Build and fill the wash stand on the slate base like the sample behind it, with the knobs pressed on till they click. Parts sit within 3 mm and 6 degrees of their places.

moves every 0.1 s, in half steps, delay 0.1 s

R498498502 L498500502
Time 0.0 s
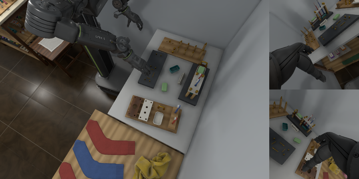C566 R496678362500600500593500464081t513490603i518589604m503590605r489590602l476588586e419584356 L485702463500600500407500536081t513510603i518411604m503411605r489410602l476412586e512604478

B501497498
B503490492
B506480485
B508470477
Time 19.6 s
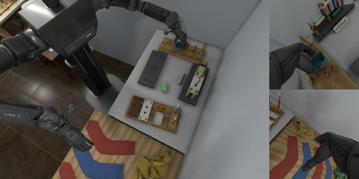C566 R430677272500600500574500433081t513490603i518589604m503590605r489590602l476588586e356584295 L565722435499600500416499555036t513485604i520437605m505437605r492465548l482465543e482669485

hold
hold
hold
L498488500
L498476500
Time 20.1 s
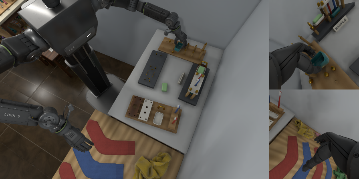C566 R430677272500600500574500433081t513490603i518589604m503590605r489590602l476588586e356584295 L565723435500600500416500554036t513485604i520437605m505437605r492464547l482465543e482670485

L498452500
L496432501
L496416503
L498414500
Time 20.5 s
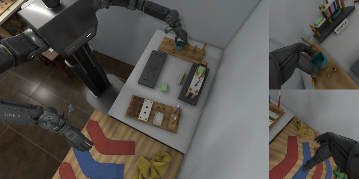C566 R430677272500600500574500433081t513490603i518589604m503590605r489590602l476588586e356583295 L565717435500600500416500554036t513485604i520437605m505437605r492464547l482465543e482667487

L498430500
L498450500
hold
hold
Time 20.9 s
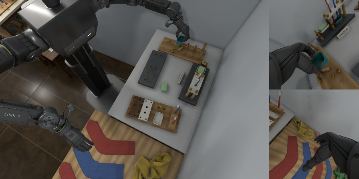C566 R430677272500600500574500433081t513490603i518589604m503590605r489590602l476588586e356583295 L565704435500600500416500554036t513485604i520437605m505437605r492464547l482465543e483663489

hold
hold
L498496500
R496490501e502490500 L498488500e504484501
R498474500e502474500 L498472500e504468501
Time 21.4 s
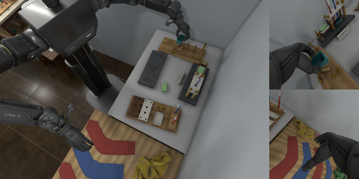C566 R430677272500600500574500433081t513490603i518589604m503590605r489590602l476588586e356583295 L565703435499600500416500554036t513485604i520437605m505437605r492464547l482465543e484663490

R498452500e502454502 L498452500e504452501
R498438500e503440504 L496438501e504444501
R496436501e503436506 L496436501e504442499
R496440501e503440504 L496440501e504444499
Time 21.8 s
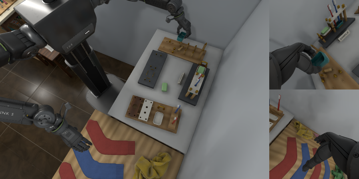C566 R430670272500600500574500433081t513490603i518589604m503590605r489590602l476588586e356577295 L565695435500600500416500554036t513485604i520437605m505437605r492464547l482465543e484656490

R496444501e502446502 L498444500e504446497
R498454500e501454496 L498452500e502450498
R498470500e501470492 L498468500e501460496
Le501478496
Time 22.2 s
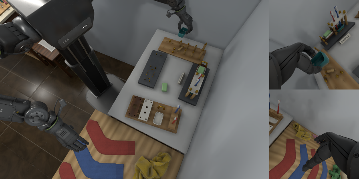C566 R430661272500600500574500433081t513490603i518589604m503590605r489590602l476588586e357567296 L565686435499600500416500554036t513485604i520437605m505437605r492464547l482465543e484647490

hold
hold
L498496502
hold
hold
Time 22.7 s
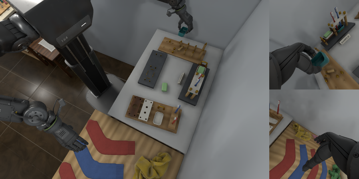C566 R430660272500600500574500432081t513490603i518589604m503590605r489590602l476588586e356566295 L565686435499600500416500554036t513485604i520437605m505437605r492464547l482465543e484644490

B500500498
B500501487
B501501469
B502501451
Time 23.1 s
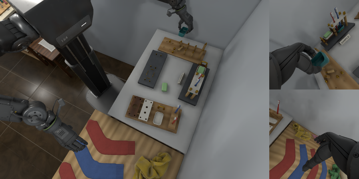C566 R428660272500600500573500432081t513490603i518589604m503590605r489590602l476588586e355566295 L565685433500600500417500555036t513485604i520437605m505437605r492464547l482465543e485644489

B502501441
R496500499 L495496497502500500500 B501502438
B501502443
L496498503 B501501454
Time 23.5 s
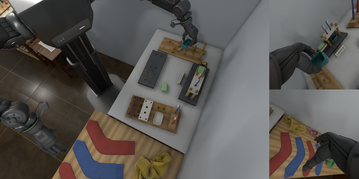C566 R407660268500600500561500421081t513490603i518589604m503590605r489590602l476588586e339566303 L568685406499600500426499568036t513485604i520437605m505437605r492464547l482465543e497644474

B501500472
hold
hold
hold
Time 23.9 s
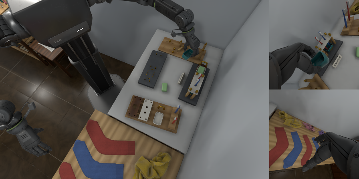C566 R394660268500600500554500416081t513490603i518589604m503590605r489590602l476588586e329566309 L567685391500600501433499574036t513485604i520437605m505437605r492464547l482465543e503644465

hold
hold
hold
L494494501500498500500
L490492500
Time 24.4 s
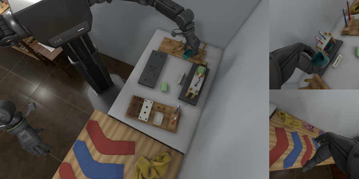C566 R395660268500600500554500416081t513490603i518589604m503590605r489590602l476588586e330566309 L567685391500600501433499574036t513485604i520437605m505437605r492464547l482465543e503644465

L471504499502494498500
L449522496504490497500
L422546495504484497500
L401564492506480497500
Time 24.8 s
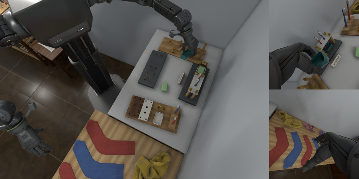C566 R395660268500600500554500416081t513490603i518589604m503590605r489590602l476588586e330566309 L563686391500600502431499572036t513485604i520437605m505437605r492464547l482465543e501645466

L387576490505476495500
L383582489507474495500
L381584489507474495500
L383584489507474495500
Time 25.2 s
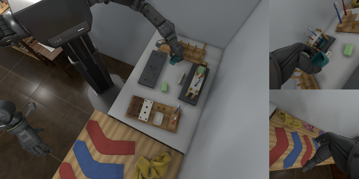C566 R395660268500600500554500416081t513490603i518589604m503590605r489590602l476588586e330566309 L546699390502600505422498562036t513485604i520437605m505437605r492464547l482465543e489655467

L383584489507474495500
L385584489505474495500
L391580490505478495500
L401576492506480497500
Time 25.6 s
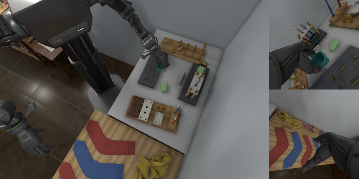C566 R394660268500600500554500416081t513490603i518589604m503590605r489590602l476588586e330566309 L526713388504599510413499549036t513485604i520437605m505437605r492464547l482465543e471667464

L424562494506486497500
L449548496504488497500
L473532498
L490520500
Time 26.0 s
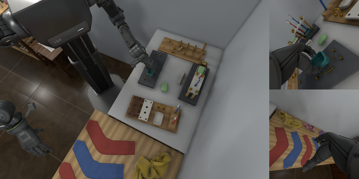C566 R394660268500600500554500416081t513490603i518589604m503590605r489590602l476588586e330566309 L512724387505599513409499540036t513485604i520437605m505437605r492464547l482465543e457672459

L498510500
L500504502
hold
hold
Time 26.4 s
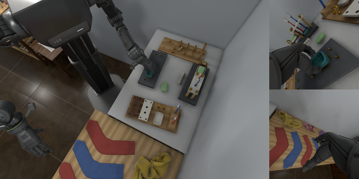C566 R394660268500600500554500416081t513490603i518589604m503590605r489590602l476588586e330566309 L511727386505599513408500539036t513485604i520437605m505437605r492464547l482465543e455673458

hold
L501502504
L501504504498502500500
L501506506
L501508504
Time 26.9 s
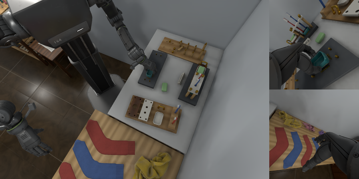C566 R394660268500600500554500416081t513490603i518589604m503590605r489590602l476588586e330566309 L511728386505599513408500540036t513485604i520437605m505437605r492464547l482465543e455672458

L500510502
L500512502
L500512502
L500512502
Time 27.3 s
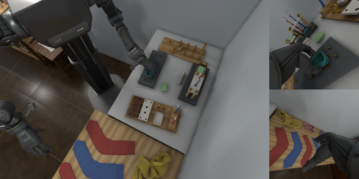C566 R394660268500600500554500416081t513490603i518589604m503590605r489590602l476588586e330566309 L511730387505599513408500540036t513485604i520437605m505437605r492464547l482465543e455672458

hold
hold
L500500502
hold
hold
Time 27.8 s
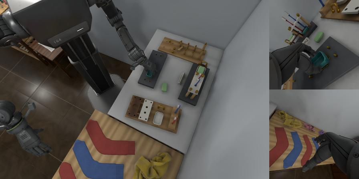C566 R394660268500600500554500416081t513490603i518589604m503590605r489590602l476588586e330566309 L511730387505599513408500540036t513485604i520437605m505437605r492464547l482465543e455673458

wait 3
Lt501492499i500504499m500504499
Lt500498500i500501500m500501500
L498500502t500501500i500499500m500499500
Lt500501500i500498500m500498500
Lt500502500i500498500m500498500
Lt500502500i500497500m500498500
Lt500504500i500495500m500496500r500500501l500500501
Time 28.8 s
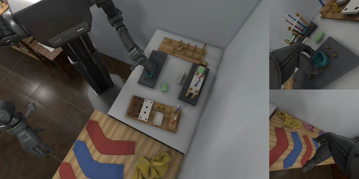C566 R394660268500600500554500416081t513490603i518589604m503590605r489590602l476588586e330566309 L511730387505599513408500540041t513488605i520435605m505435605r492464547l482465543e455672458

Lt500503500i500496500r500500503l501503503
Lr500501503l500501503
Lm500499500r500502505l500501505
Lr500501503l500501503
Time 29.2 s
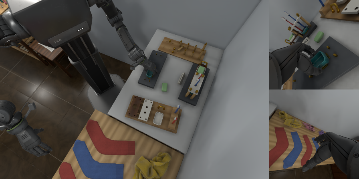C566 R394660268500600500554500416081t513490603i518589604m503590605r489590602l476588586e330566309 L511730387505599513408500540048t513491605i520431605m505431605r492465550l482466546e455672458

Lr500500503l501501503
L500496502r500500502
L500488502
L500476502r500500501l500500501
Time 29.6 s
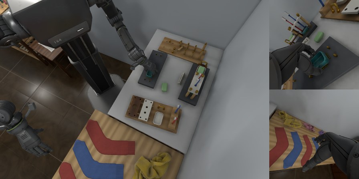C566 R394660268500600500554500416081t513490603i518589604m503590605r489590602l476588586e330566309 L511730387505599513408500540048t513491605i520431605m505431605r492466554l482467549e455672458

L503464504500498500500r500501501
L508456511500494500500
L525460528498488500500
L544468547498480500500t500496500i500504500m500503500
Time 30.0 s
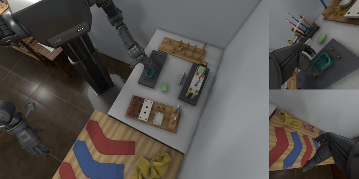C566 R394660268500600500554500416081t513490603i518589604m503590605r489590602l476588586e330566309 L512724387505599513408500538048t513491605i520431605m505431605r492466555l482467550e455672459

L566474570496474501500t500490500i500510500m500509500
L581478586496468499500t500497500i500501500m500501500
L591482596494464499500i500501500m500500501e521482529
L594486600494462499500t500497500i500504500m500504500e522484525
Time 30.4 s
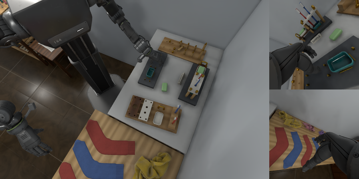C566 R394660268500600500554500416081t513490603i518589604m503590605r489590602l476588586e330566309 L523720399503599511403500524038t513486605i520436605m506435605r492467555l482467550e457670462

L594488602494460499500i500505500m500505500e525486518
L594490602494458499500t500495500i500505500m500505500e526490508
L594492602494458499500i500501500m500501500
L596492602496456499500t500493499i500504499m500503499r500500499l500500499
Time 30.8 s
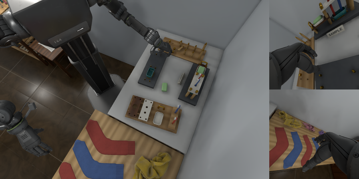C566 R394660268500600500554500416081t513490603i518589604m503590605r489590602l476588586e330566309 L539718415501600507400501500029t513482605i520441605m505440605r492467555l482467550e461667466

L596494602496458499500t499500500i500501500m500501500r499500500l500500501
L594498604496458499500t499500500l500500501
L594502602494460499500t500501500r500500501e551492491
L591504598496462499500
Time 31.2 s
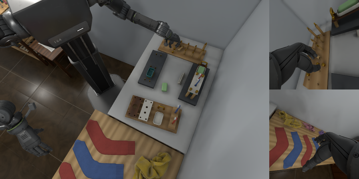C566 R394660268500600500554500416081t513490603i518589604m503590605r489590602l476588586e330566309 L555718432499600504403500476026t512480604i520442605m505441605r491467555l482467550e467667465

L582508590496468499500
L567512574498474498500l500500499
L545518551498480498500
L525520530500486498500
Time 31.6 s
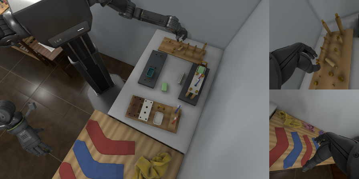C566 R395660268500600500554500416081t513490603i518589604m503590605r489590602l476588586e330566309 L569719446499600500409499459026t513480604i520442605m505441605r492467556l482467550e476665463

L510518512
L503512506
L498508502
hold
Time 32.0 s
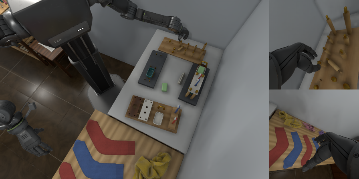C566 R395660268500600500554500416081t513490603i518589604m503590605r489590602l476588586e330566309 L571722449499600500411500455026t513480604i520442605m505441605r492467556l482467550e479665461

hold
hold
L500506500
L500516500
L498530500
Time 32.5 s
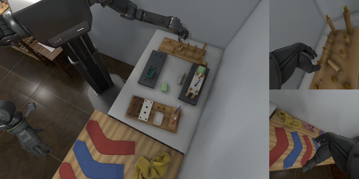C566 R395660268500600500554500416081t513490603i518589604m503590605r489590602l476588586e330566309 L571723449500600500411500455026t513480604i520442605m505441605r492467556l482467550e479666460

L498538500
L498538500
L498532500500500498500
L498520502
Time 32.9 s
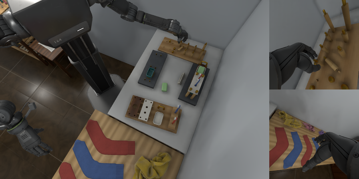C566 R395660268500600500554500416081t513490603i518589604m503590605r489590602l476588586e330566309 L571728448499600500411500455026t513480604i520442605m505441605r492467556l482467550e480667458

hold
hold
L498500500t500498500i500503500m500503500
Lt500496500i500505500m500505500
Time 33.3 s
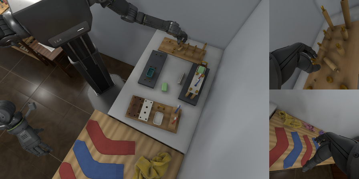C566 R395660268500600500554500416081t513490603i518589604m503590605r489590602l476588586e330566309 L571731449500600500411500455026t513480604i520442605m505441605r492467556l482467550e480667457

Lt500496500i500505500m500505500
Lt500496500i500506500m500505500
Lt500497500i500506500m500505500
Lt500497500i500506500m500505500
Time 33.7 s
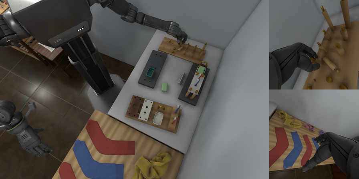C566 R395660268500600500554500416081t513490603i518589604m503590605r489590602l476588586e330566309 L571731448500600500411500455016t513475604i520448606m505447605r492467556l482467550e480667457

Lt500496500i500506500m500505500
Lt500499499i500502499m500501499
Lt500494498i499503498m500503498r500500499
Lt501489497i498504498m499504498r500500497l501500498
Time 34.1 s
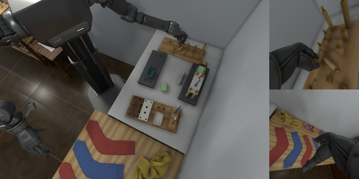C566 R395660268500600500554500416081t513490603i518589604m503590605r489590602l476588586e330566309 L571731448500600500411500455011t513475605i521453606m506450606r492467556l482467550e480667457

Lt501487496m499505498
Li499505499r500500497l501499498
Lt501489497i499507498m500506497l501500498
Lt501490497r500500498l500500498
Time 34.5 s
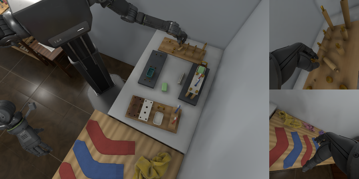C566 R395660268500600500554500416081t513490603i518589604m503590605r489590602l476588586e330566309 L571731448500600500411500455009t513472604i520452606m505450605r492467553l482467548e480667457

Lr500500498l500500498
hold
Lr500500498l500500498
L498496502
L498490502
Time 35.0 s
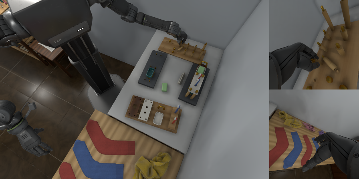C566 R395660268500600500554500416081t513490603i518589604m503590605r489590602l476588586e330566309 L571731448500600500411500455009t513473604i520453606m505450605r492467550l482467545e480667457

L498482502m500506498r500499499l500499499
L498476500
L493470495
L484466487498504500500
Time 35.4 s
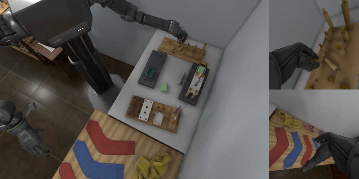C566 R395660268500600500554500416081t513490603i518589604m503590605r489590602l476588586e330566309 L571728448500600500411500455009t513473604i520453606m505450605r492466548l482466543e479667458

L466466469498510500500r499499499l500499499e473498523
L447468448500516500500
L427472429500520500500
L413474415500522500500
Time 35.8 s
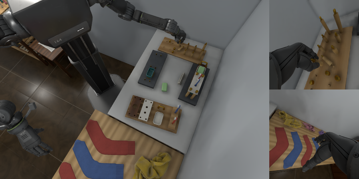C566 R395660268500600500554500416081t513490603i518589604m503590605r489590602l476588586e330566309 L565723443500600500408500460009t513473604i520453606m505450605r491465547l482465543e475667461

L403478407498524500500r500499499
L398482401498528500500e440510508
L398486401498530502500e446506505
L398490401500530502500e452506502
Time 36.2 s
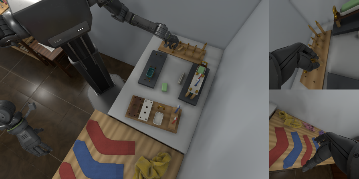C566 R394660268500600500554500416081t513490603i518589604m503590605r489590602l476588586e330566309 L550719427501600500404501474009t513473604i520453606m505450605r491464547l482465542e464669462

L400492401500530502500e454508493
L398496401498528500500e456510489
L403500405498526500500
L413506415498522500500
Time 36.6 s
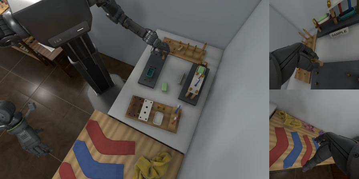C566 R394660268500600500554500416081t513490603i518589604m503590605r489590602l476588586e330566309 L533718410501600500400501490009t513473604i520453606m505450605r491464547l482465542e456670462

L432512432498518500500
L454518455498514500500
L473520474
L488518490
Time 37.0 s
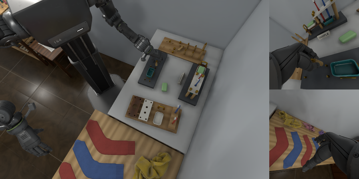C566 R394660268500600500554500416081t513490603i518589604m503590605r489590602l476588586e330566309 L522720399501600500400501500009t513473604i520453606m505450605r491464547l482465542e450672459

L495512497
hold
hold
hold
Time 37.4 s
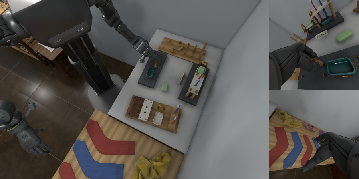C566 R394660268500600500554500416081t513490603i518589604m503590605r489590602l476588586e330566309 L521722398501600499400501501009t513473604i520453606m505450605r491464547l482465542e449673458

hold
L501500504
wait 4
L500502500502502500500
L500504500504502499500
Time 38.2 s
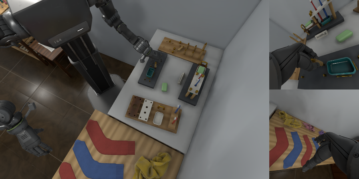C566 R394660268500600500554500416081t513490603i518589604m503590605r489590602l476588586e330566309 L521722398501600499400501501009t513473604i520453606m505450605r491464547l482465542e450673458

L500506502
L500508502502500500500
L500512502
L500514502
